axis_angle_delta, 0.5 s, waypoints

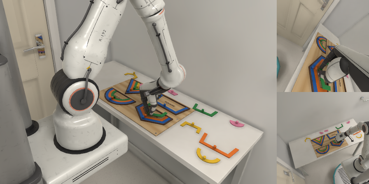R 471 59 44, 10 2 -99, 21 98 4, 0, tips 21 50 176, 23 77 178, 9 64 90, -14 60 80, -31 60 73. Base. Camera -235 -553 690, 62 60 -51, 71 -70 3

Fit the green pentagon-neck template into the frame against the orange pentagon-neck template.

position: 0.0 0.0 -0.4; rotation: -0.98 -0.15 -0.14 0.5; thumb: 0.1 0.9 -0.2; index: 0.1 -0.7 -0.2; middle: 0.0 0.0 0.0; ring: 0.0 0.0 0.0; little: 0.1 0.0 0.0
base: 0.0 0.0 0.0
